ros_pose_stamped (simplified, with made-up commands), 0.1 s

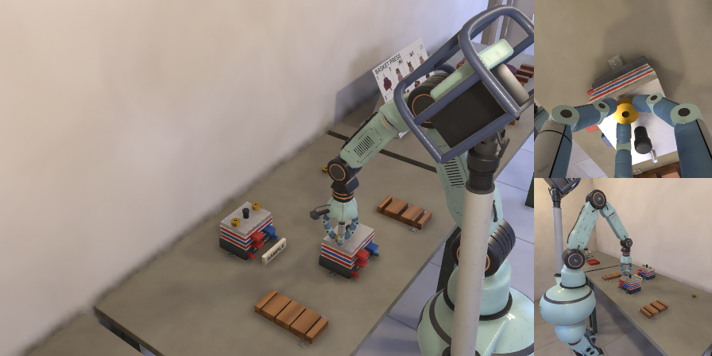R 385 -4 125, 1 0 -100, 55 -83 1, 22, tips 0 -15 147, 19 10 146, -17 11 146. Base. Camera -297 1160 1269, 52 -64 -57, -78 -62 -2
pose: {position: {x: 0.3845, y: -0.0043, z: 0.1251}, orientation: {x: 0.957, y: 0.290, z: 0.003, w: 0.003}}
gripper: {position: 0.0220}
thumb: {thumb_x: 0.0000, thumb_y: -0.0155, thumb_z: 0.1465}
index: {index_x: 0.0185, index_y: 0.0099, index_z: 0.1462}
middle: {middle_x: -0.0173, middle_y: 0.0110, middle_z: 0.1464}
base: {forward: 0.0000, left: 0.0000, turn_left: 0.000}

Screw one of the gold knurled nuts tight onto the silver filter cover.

pose: {position: {x: 0.3856, y: -0.0033, z: 0.1271}, orientation: {x: 0.999, y: 0.050, z: 0.004, w: 0.000}}
gripper: {position: 0.0072}
thumb: {thumb_x: -0.0010, thumb_y: -0.0037, thumb_z: 0.1402}
index: {index_x: 0.0032, index_y: 0.0039, index_z: 0.1390}
middle: {middle_x: -0.0017, middle_y: -0.0018, middle_z: 0.1373}
base: {forward: -0.0001, left: 0.0000, turn_left: 0.000}
